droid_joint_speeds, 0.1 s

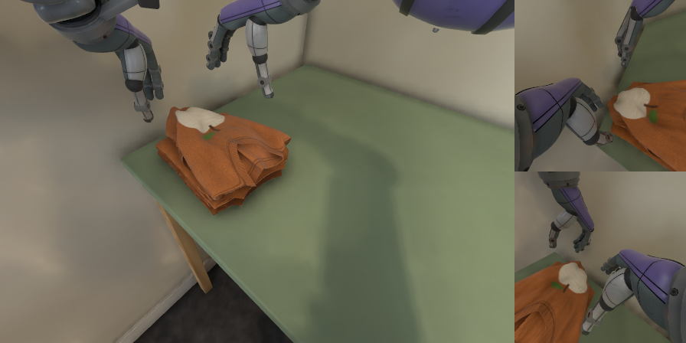R joints 143 24 -90 87 101 -50 5, 592 76 958, 9 15 -99, 49 85 17, 96, tips 15 -12 122, 21 106 124, 4 107 125, -13 107 122. L joints 146 58 -89 119 71 -89 72, 540 214 932, 0 1 -100, -98 -22 0, 52, tips 15 -13 125, 21 -80 125, 4 -80 125, -12 -81 121. Torso joints 241. Base. Head 6 46. Camera 214 8 1123, 69 7 -72, 10 -100 0

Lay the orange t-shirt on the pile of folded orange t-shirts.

[-0.02, 0.01, 0.02, -0.04, 0.02, -0.02, -0.06, 0.00, -0.001, 0.009, 0.010, -0.008, -0.017, 0.009, 0.000, 0.000, 0.000, 0.000, 0.000, 0.000, 0.00, -0.10, -0.02, -0.05, -0.05, -0.16, 0.26, 0.46, 0.000, 0.000, 0.000, 0.000, 0.000, 0.000, 0.000, 0.000, 0.000, 0.000, 0.000, 0.000, 0.000, 0.000, 0.000, 0.00, 0.00, 0.00]
